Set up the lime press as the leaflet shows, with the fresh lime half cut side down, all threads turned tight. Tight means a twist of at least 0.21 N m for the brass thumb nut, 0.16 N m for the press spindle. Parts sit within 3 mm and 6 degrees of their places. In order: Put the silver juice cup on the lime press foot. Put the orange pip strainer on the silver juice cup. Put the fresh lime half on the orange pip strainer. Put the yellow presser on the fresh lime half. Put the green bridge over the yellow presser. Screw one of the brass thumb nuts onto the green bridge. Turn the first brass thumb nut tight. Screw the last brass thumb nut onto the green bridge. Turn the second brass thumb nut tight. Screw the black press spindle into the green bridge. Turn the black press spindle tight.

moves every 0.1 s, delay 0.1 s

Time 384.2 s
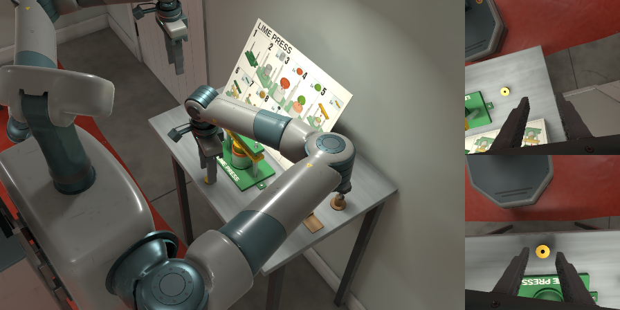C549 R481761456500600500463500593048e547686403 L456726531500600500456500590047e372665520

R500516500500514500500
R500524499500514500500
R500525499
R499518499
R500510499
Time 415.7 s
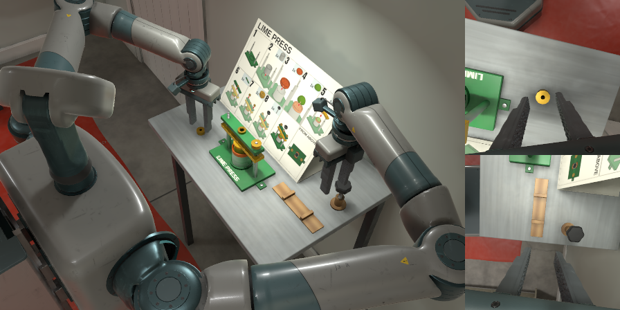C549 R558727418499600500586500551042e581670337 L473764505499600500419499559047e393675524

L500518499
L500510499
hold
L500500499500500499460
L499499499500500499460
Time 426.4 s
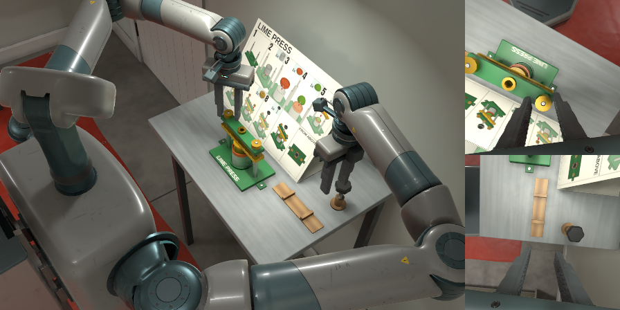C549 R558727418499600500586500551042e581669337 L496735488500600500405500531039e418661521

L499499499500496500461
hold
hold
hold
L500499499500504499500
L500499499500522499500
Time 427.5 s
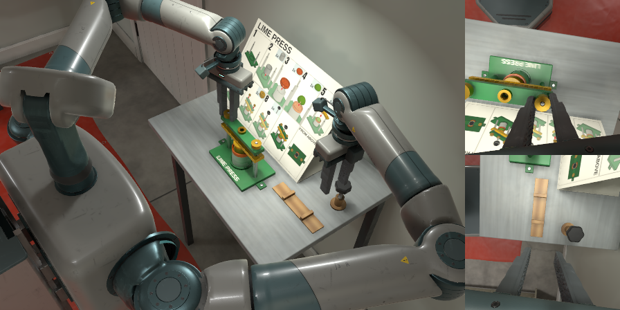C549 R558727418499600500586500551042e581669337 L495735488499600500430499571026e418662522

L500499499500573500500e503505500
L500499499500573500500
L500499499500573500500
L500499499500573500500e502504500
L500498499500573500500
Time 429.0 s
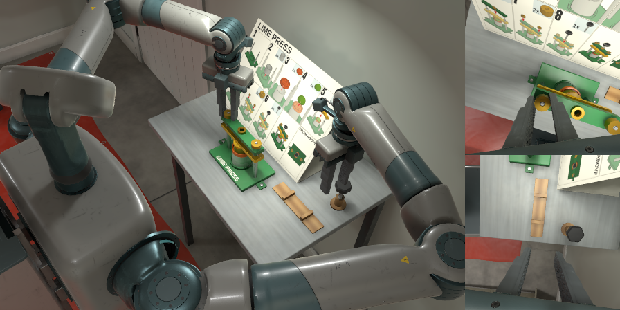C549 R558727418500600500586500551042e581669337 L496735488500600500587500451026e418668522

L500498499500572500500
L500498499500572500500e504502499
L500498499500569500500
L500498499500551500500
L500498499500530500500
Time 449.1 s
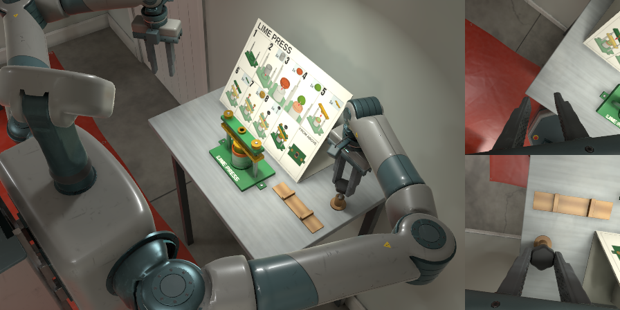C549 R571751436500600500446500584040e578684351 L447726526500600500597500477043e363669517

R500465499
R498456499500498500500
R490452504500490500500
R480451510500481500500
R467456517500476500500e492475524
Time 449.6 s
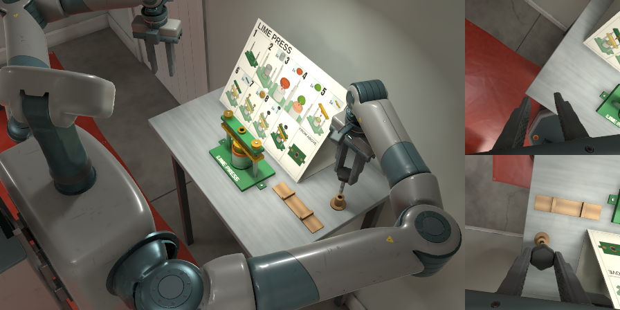C549 R570737436500600500442500582040e579677351 L447726525500600500597500477043e363669517

R456461523500476500500e488477534
R449466528500477500500e485479538
R445470530500478501500e482481542
R444473530500478500500e480485543
R442474530500477501500e477485545
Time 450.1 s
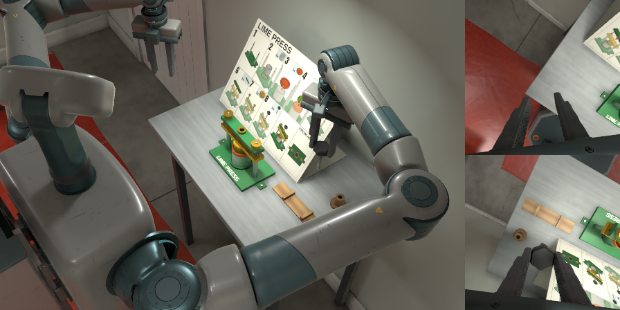C549 R552723447500600500419500559040e574668363 L447727526500600500597500477043e363669517

R442475530500476500500
R442475530500476500500
R443475531500476500500
R442475531501476500500
R442477531501477501500
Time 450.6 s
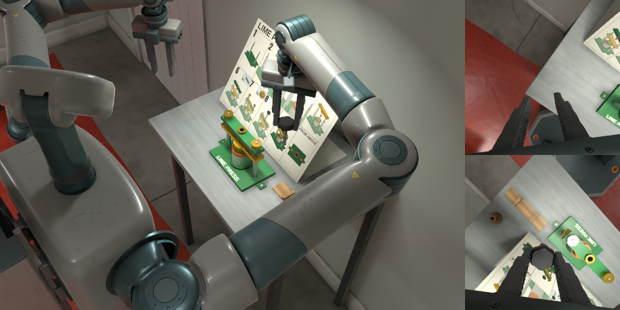C549 R532715458500600499406501534040e564662381 L447727526500600500597500477043e363669517

R442480531501477500500
R445488530501475500500
R450498526500472500500
R464509519500475500500
R478516511501480500500
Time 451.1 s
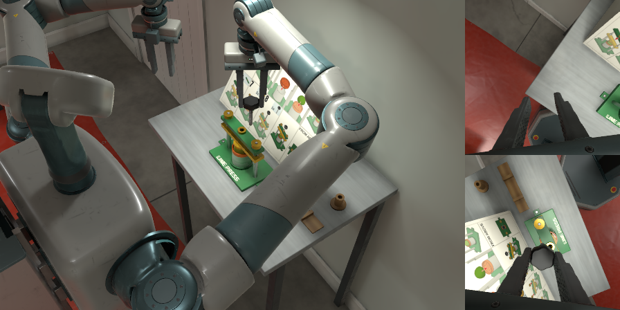C549 R509709472500600499400500497040e550657397 L447727526500600500597500477043e363669518

R490514504501488501500
hold
R499502498
R499500498500499500500
hold
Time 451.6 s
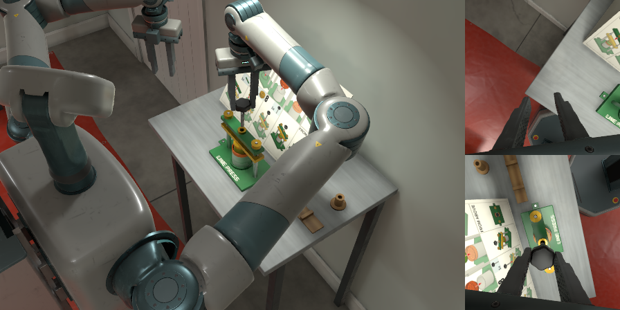C549 R505713474499600500401499483040e547661401 L447726525500600500597500477043e363669518

hold
R500504498
R500508498
R500512498
R500514498
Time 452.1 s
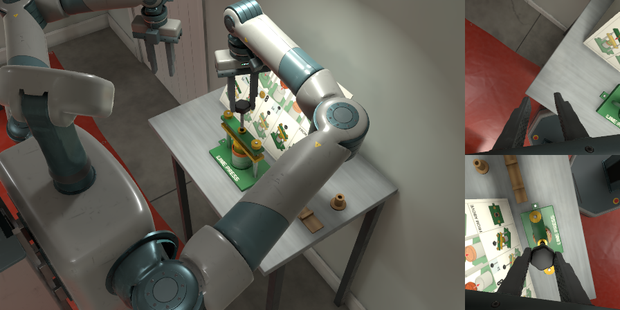C549 R505715474500600500402500482040e547661401 L447726526500600500597500477043e363669518

R500516498
R500517498
R500518498
R500517499
R500512499
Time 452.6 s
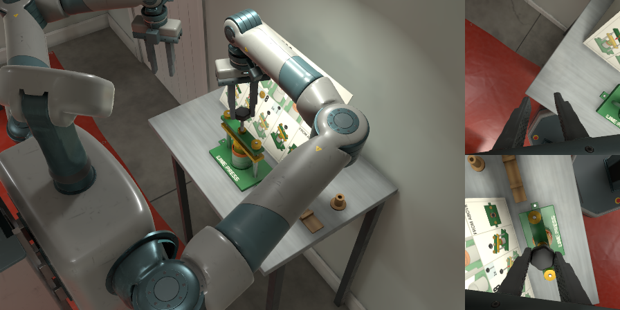C549 R505722473500600500402500482040e548665401 L447727526500600500597500477043e363669518

R500506499
hold
hold
hold
R500501499501522499500
R501501499501544499500
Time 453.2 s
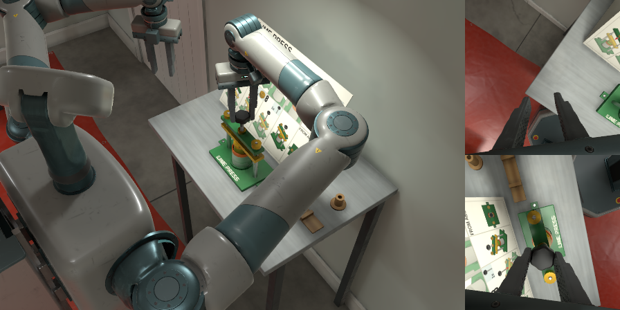C549 R505724474500600500402500482040e548667401 L447726526500600500597500477043e363669518

R501501499501563499500
R501501499500570500500
R501501499500573500500
R501501499500574499500
R501501498500574499500
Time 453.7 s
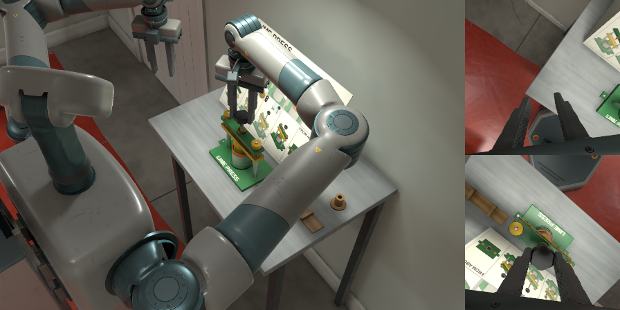C549 R505724474499600500415500552040e549666401 L447726525500600500597500477043e363669518

R501501498500574499500
R501501498500574500500
R501501498500574500500
R501501498500574500500
R501501498500574500500
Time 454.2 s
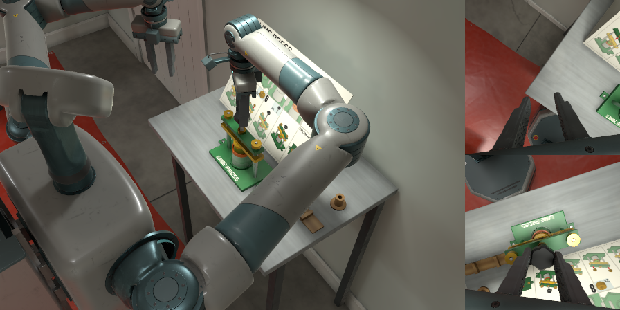C549 R505724474500600500487500599040e549664401 L447727526500600500597500477043e363669518

R501501498500574500500
R501501498500574500500
R501500498500574500500
R501500498500574500500
R501500498500574500500
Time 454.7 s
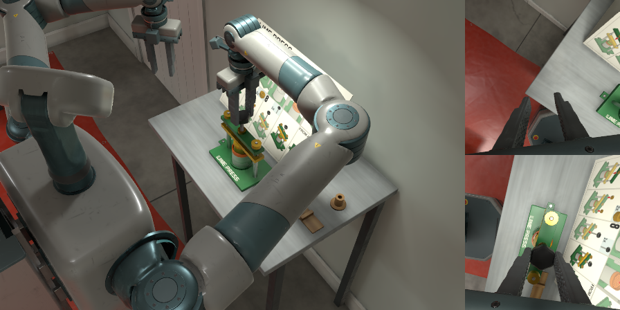C549 R505724474500600500582500557040e549662400 L447726526500600500597500477043e363669518

R500500498500574500500e497491501
R500500498500574500500
R500500498500574500500
R500500498500574500500
R500500498500574500500
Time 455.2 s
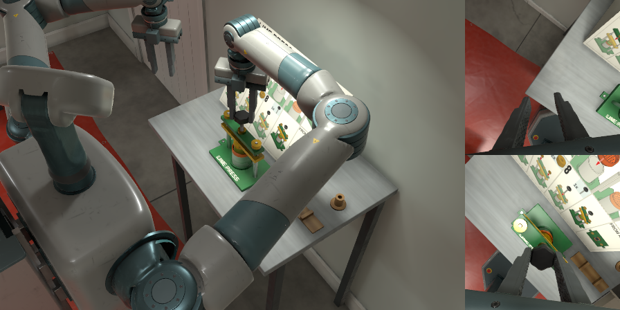C549 R505724474500600500593500462040e548658400 L447726526500600500597500477043e363669518

R500500498500574500500
R500500498500573500500
R500500498500573500500
R500500498501573500500
R500500498501573500500
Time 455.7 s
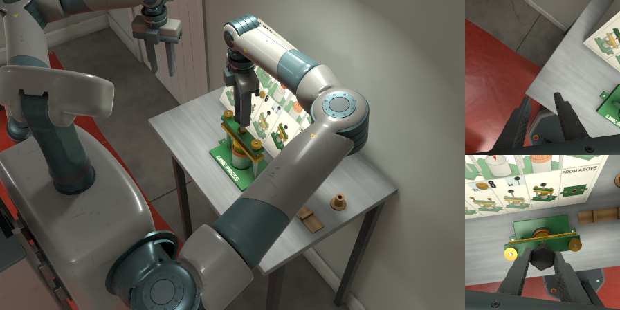C549 R505724474500600500519500402040e547654400 L447726526500600500597500477043e363669518

R500500499501570500500
R501500499501551500500
R501500499501530500500
hold
hold
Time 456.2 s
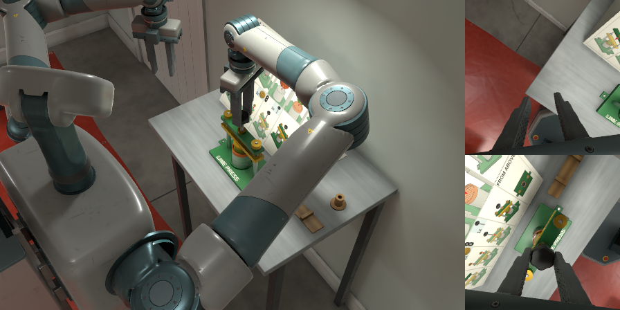C549 R505724474500600500441500419040e546650399 L447726526500600500597500477043e363669518

hold
hold
R500500499501500500513
hold
hold
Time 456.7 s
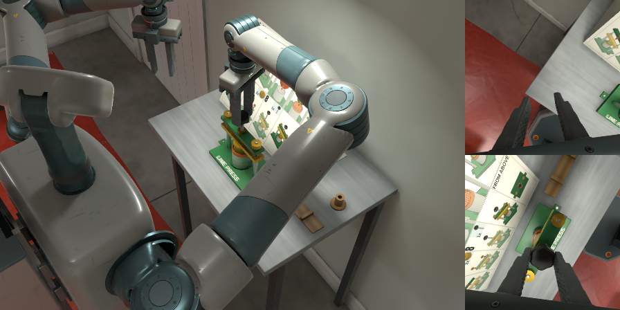C549 R505724474500600500438500421045e546650399 L447726526500600500597500477043e363669518

R500499498
R500498498500496500500
R500498498500477500500
R500499499500456500500
R500499499500438500500
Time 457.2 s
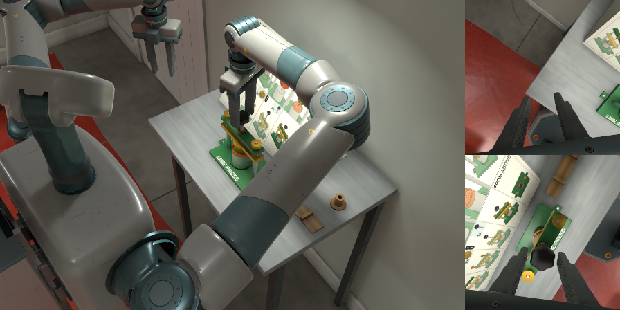C549 R505724473500600500443500418053e547651399 L447726526500600500597500477043e363669518

R500499499500430500500
R500499498500427500500
R500499498500426499500
R499499498501426500500
R500499499501425500500
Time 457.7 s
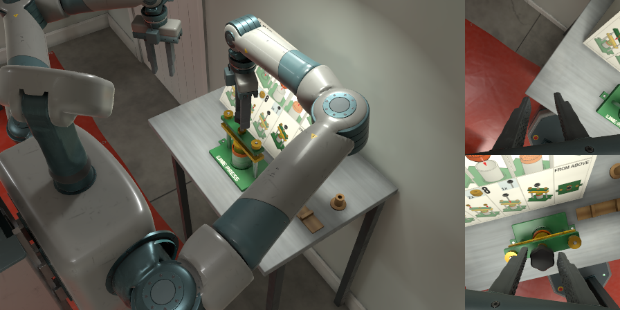C549 R505724474500600500528500404053e548655400 L447726526500600500597500477043e363669518

R500500499500425500500
R500500498500425500500
R500499498500426500500
R499499499500426500500
R499499498500426500500
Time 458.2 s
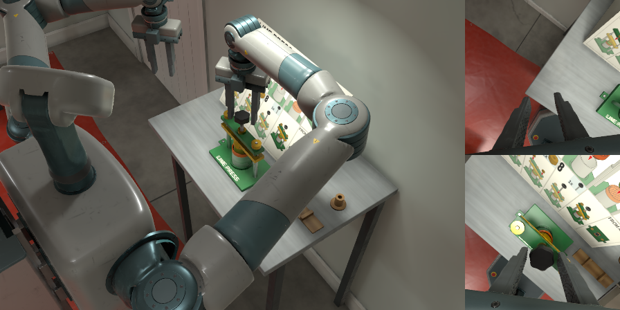C549 R505724474500600500596500473053e548659400 L447727526500600500597500477043e363669518

R500499498500426500500
R500499499500426500500
R500499499500426500500
R500499499500425500500
R500499498500425500500
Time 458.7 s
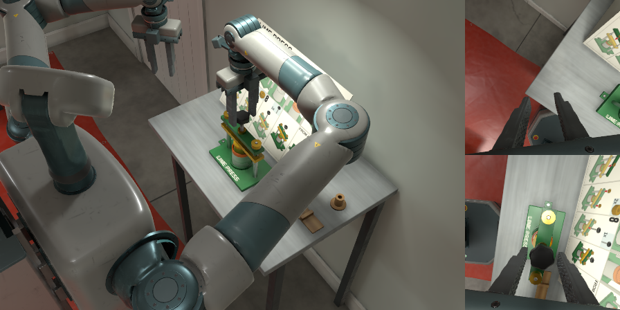C549 R505724474500600500575500567053e548662401 L447726526500600500597500477043e363669518

R500499498500425500500
R500499498500426500500
R500499498500426500500
R499499498500426500500
R499499499500426500500
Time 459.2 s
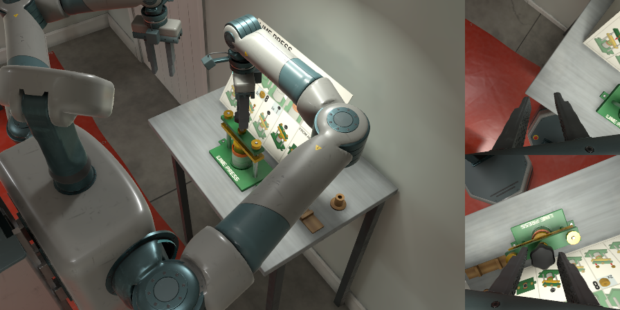C549 R505724474500600500483500599053e549665401 L447726526500600500597500477043e363669518

R500499499500426500500
R500499499500425500500
R500499499500429500500
R500499498500448500500
R500499498500470500500
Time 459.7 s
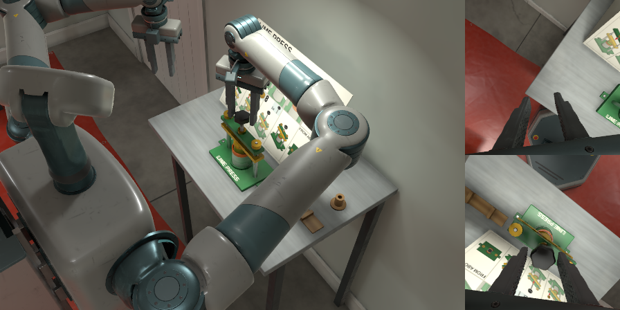C549 R505724474500600500408500539053e549667401 L447726526500600500597500477043e363669518

hold
R500499498500496500460
R500499499500499500460
R500499499500500500460
R501499498500500499490
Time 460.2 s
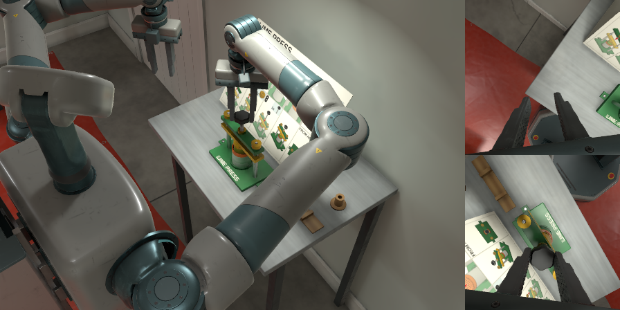C549 R505724474500600500401500513041e549667401 L447726526500600500597500477043e363669518

R500499498500504499490
R500499498500523499490
R501499498500545500500
R501499498500562499500
R501499498500570500500
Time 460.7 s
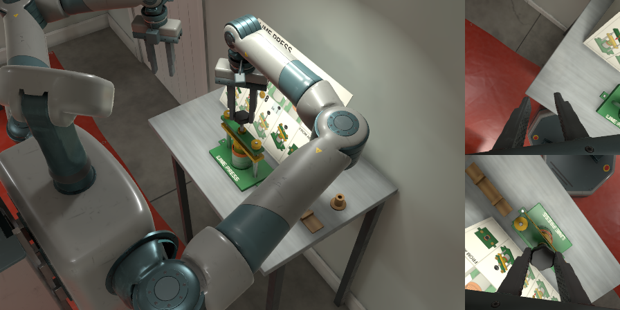C549 R505724474500600500403500524040e549667401 L447727526500600500597500477043e363669518

R501499498500573499500
R501499498500575500500
R500499499500575500500
R500499498500576500500
R500499498500575500500
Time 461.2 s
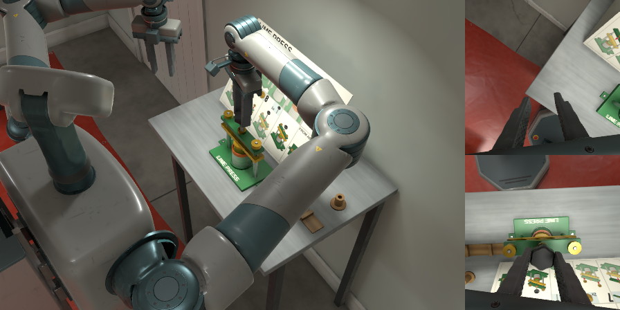C549 R505724474500600500472500596040e549665401 L447727526500600500597500477043e363669518

R501499498500575500500
R501499498500575500500
R501499498500575500500
R501499498500575500500
R500499498500575500500
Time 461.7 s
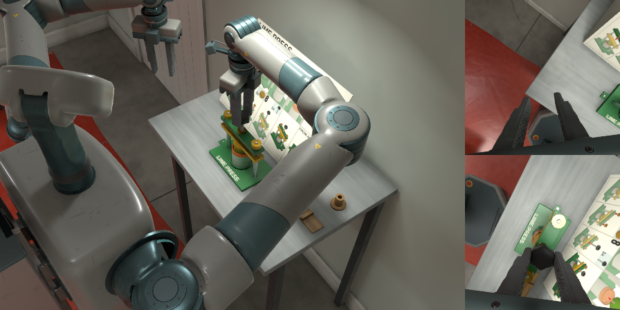C549 R505724474500600500567500574040e549663400 L447727526500600500597500477043e363669518

R500499498500575500500
R500498498500575500500e497490501
R500498499500575500500
R500498499500575500500
R501498498500575500500
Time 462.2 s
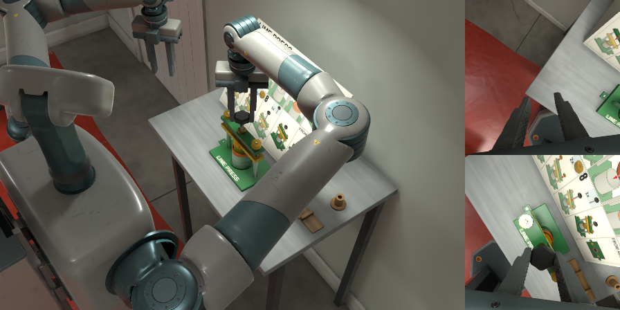C549 R505724474500600500600500492040e548660400 L447726526500600500597500477043e363669518

R501498498500575500500
R501498498500575500500
R501498498500575500500
R501498498500575500500
R500498499501575500500
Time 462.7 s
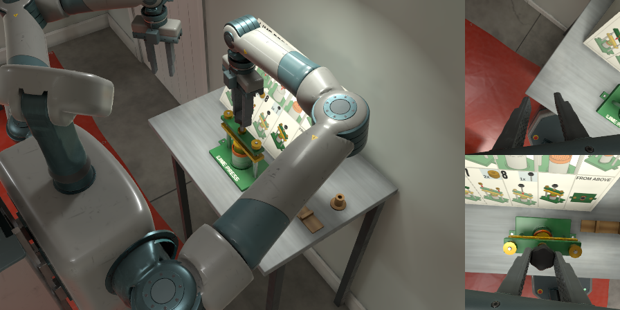C549 R505724474500600500537500407040e548656400 L447727526500600500597500477043e363669518

R500498499501575500500
R500498499500572500500
R501498499500553500500
hold
hold
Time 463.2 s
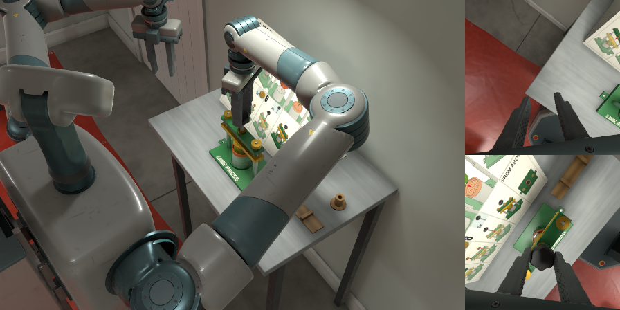C549 R505725474500600500445500417040e547651399 L447726526500600500597500477043e363669518

R501498498501504500500
hold
hold
hold
R501498499500500500513
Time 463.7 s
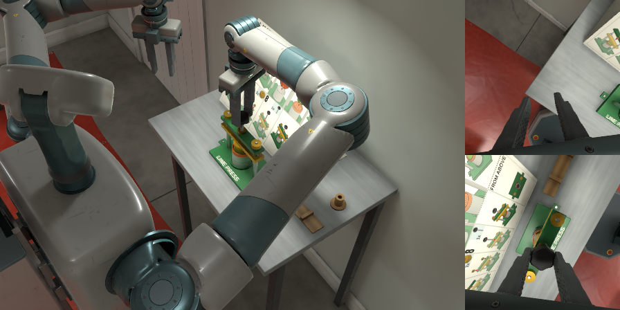C549 R505725474500600500436500423040e547651399 L447727526500600500597500477043e363669518

hold
hold
R499499498
R499499498501496500500
R499499498501477500500
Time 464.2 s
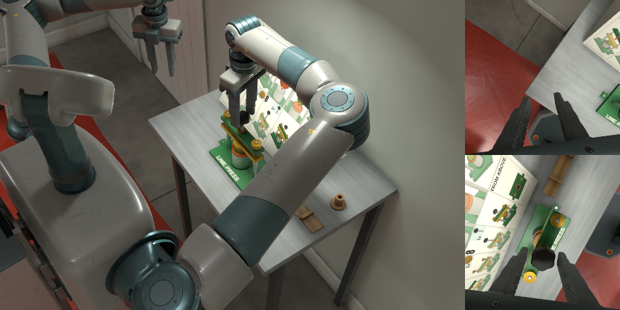C549 R505724474500600500436499423053e547651399 L447726526500600500597500477043e363669518

R500499499501456500500
R500499498500438500500
R500499499500430499500
R500499499500427499500
R499499499500426500500
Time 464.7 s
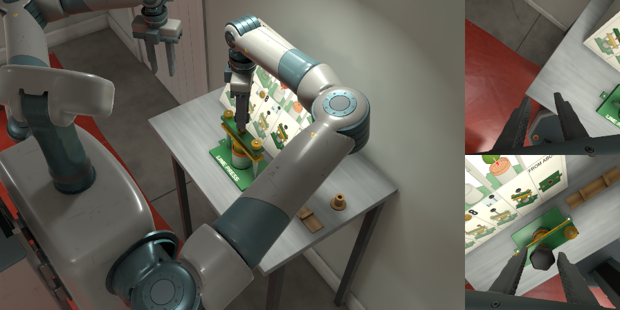C549 R505724474500600500495500400053e547653399 L447727526500600500597500477043e363669518

R499499498500425500500
R500499498500425500500
R500499498500425500500
R500499498500426500500
R500499499500426500500
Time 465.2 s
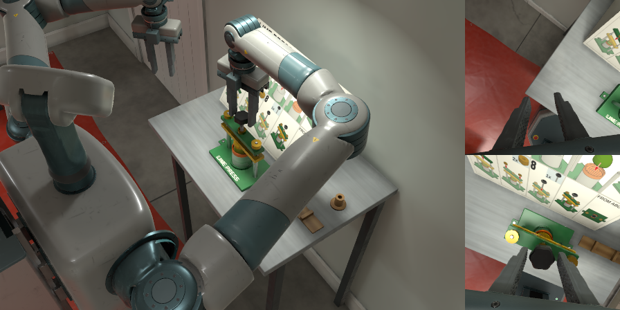C549 R505724473500600500582500443053e548658400 L447727526500600500597500477043e363669518

R499499499500426500500
R499499499500426500500
R500499498500426500500
R500499498500426500500
R500499498500425500500
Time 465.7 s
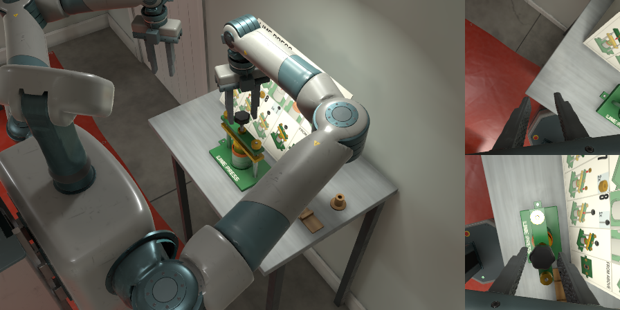C549 R505724474500600500592500538053e548661400 L447727526500600500597500477043e363669518

R500499498500425500500
R500499499500425500500
R500499499500426500500
R500499499500426500500
R499499498500426500500
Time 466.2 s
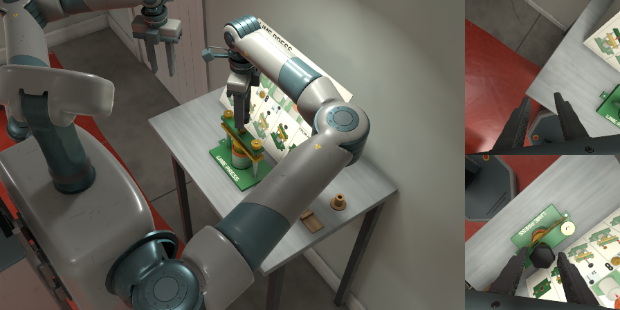C549 R505724474500600500526500596053e549664401 L447726526500600500597500477043e363669518

R499499498500426500500
R500499498500426500500
R500499498500426500500
R500499499500425500500
R500499499500429500500
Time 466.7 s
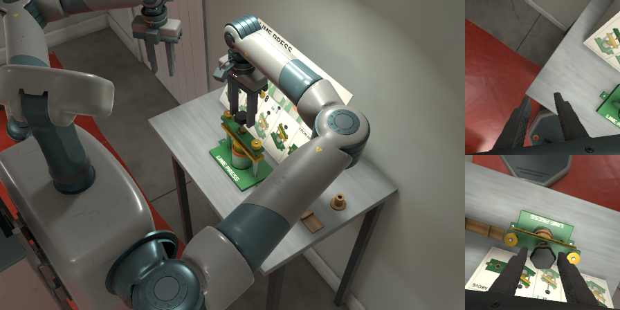C549 R505724473500600500426500567053e549666401 L447726526500600500597500477043e363669518

R500499499500448500500
R500499498500470499500
hold
R500499498500496500460
R500499499500499500460
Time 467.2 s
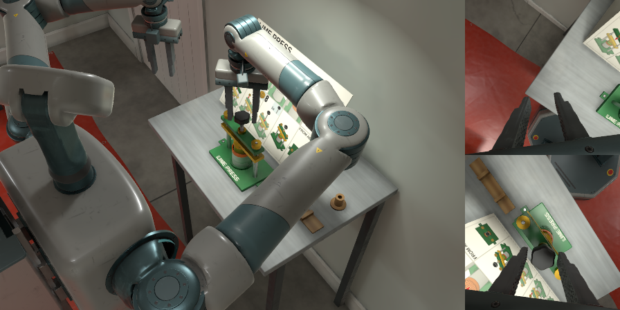C549 R505724474500600500402500517051e549667401 L447727526500600500597500477043e363669518

R501499499500500500460
hold
R500499498500504500500
R500499498500522500500
R500499498500544500500
R500499498500562500500
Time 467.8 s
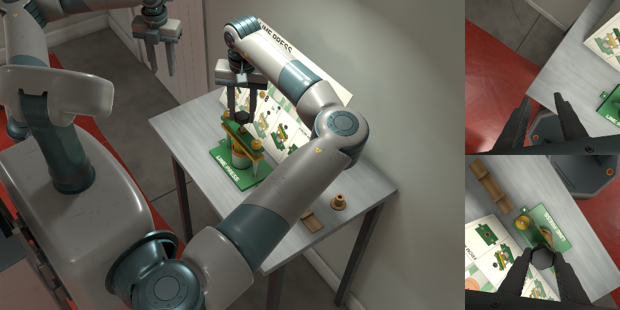C549 R505724474500600500402500522040e549667401 L447726526500600500597500477043e363669518

R500499499500570500500
R501499499500573500500
R501499499500574500500
R501499498500575500500
R501499498500575500500
